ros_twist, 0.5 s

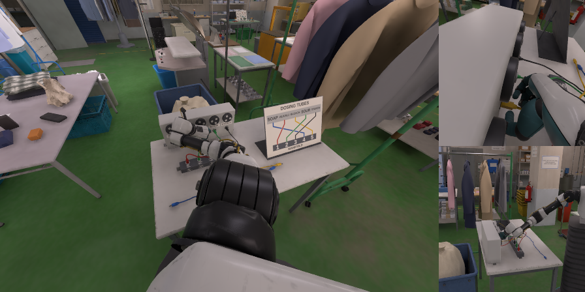R 284 -718 897, 19 -38 -90, -89 -45 0, 15, tips 17 26 107, 17 68 108, 6 44 74, -10 40 66, -21 40 59. Base. Head -76 46. Camera 15 -85 1512, 17 -67 -72, -97 -25 1

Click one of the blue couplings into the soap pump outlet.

twist: {linear: {x: -0.027, y: 0.044, z: 0.134}, angular: {x: -0.01, y: 0.00, z: 0.00}}
gripper: {position: 0.015}
thumb: {thumb_x: 0.000, thumb_y: 0.000, thumb_z: 0.000}
index: {index_x: 0.000, index_y: 0.000, index_z: 0.000}
middle: {middle_x: 0.000, middle_y: 0.000, middle_z: 0.000}
ring: {ring_x: 0.000, ring_y: 0.000, ring_z: 0.000}
little: {little_x: 0.000, little_y: -0.002, little_z: 0.002}
cmd_vel: {linear: {x: 0.000, y: 0.000}, angular: {z: 0.000}}
head: {pan: 0.00, tilt: 0.00}
